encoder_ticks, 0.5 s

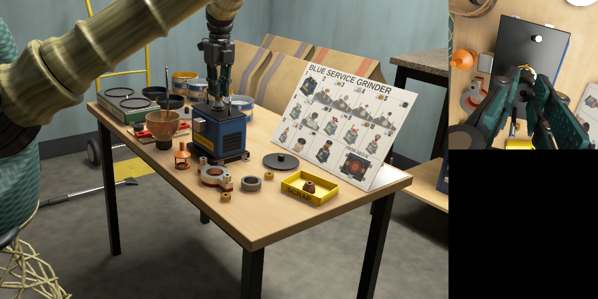R joints 129 28 50 101 -58 -68 -24, 741 -94 214, 0 0 -100, 98 -21 0, 20. Torso joints 557. Base. Camera -152 -1059 611, 63 66 -41, 73 -68 2
3516,2371,2620,3196,1389,1270,1776,20,557,0,0,2048

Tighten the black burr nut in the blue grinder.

3591,2301,2497,3195,1501,1356,2431,17,558,0,0,2048
